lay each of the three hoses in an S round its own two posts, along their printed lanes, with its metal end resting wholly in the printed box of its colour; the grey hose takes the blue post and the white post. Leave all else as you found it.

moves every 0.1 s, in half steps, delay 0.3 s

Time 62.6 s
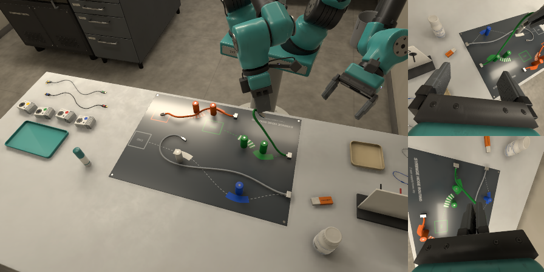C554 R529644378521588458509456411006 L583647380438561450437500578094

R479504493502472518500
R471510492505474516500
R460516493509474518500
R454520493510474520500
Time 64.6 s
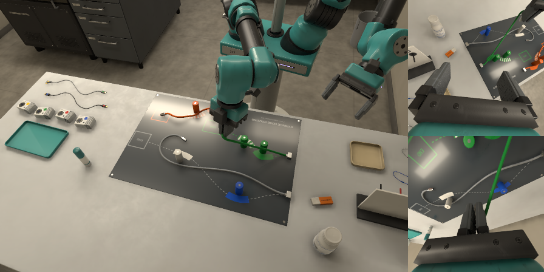C554 R500661371487598485578501438006 L583647380438561450437500578094

R467548485506480527500
R469546485506478525500
R473550485508476526500
R475546487509476524500
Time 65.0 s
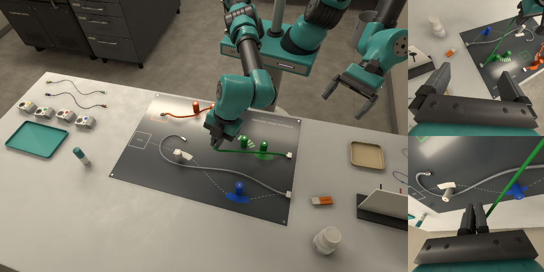C554 R493672368471595487585519451006 L583647380438561450438500578094

R479546487510476520500
R482538490509476518500
R486530491510476514500
R489520496511474510500
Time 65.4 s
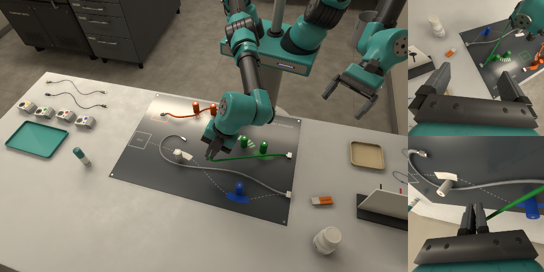C554 R487682365457589486588537470006 L583647380438561450438500578094

R491506508517476506500
R492486523520480503500
R497480535525484500500
R497470546530488499500
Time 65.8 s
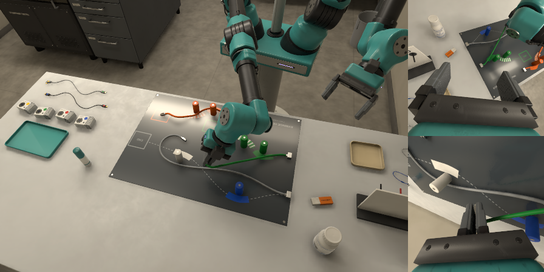C554 R485686365452587487588547491006 L583647380438561450438500578094

R500472549532490500500
R503468554532490500500
R507468553534492501500
R511466554533494503500
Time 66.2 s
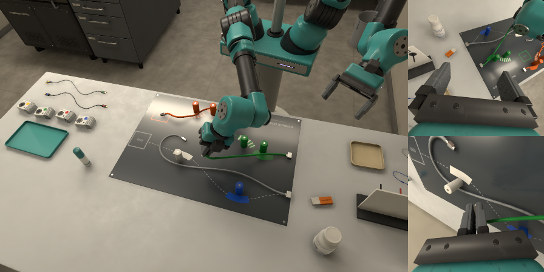C554 R484681374453588500588547511006 L583647380438561450438500578094

R514470551532494505500
R516470552532494505500
R521472551532496506500
R523470550531496508500
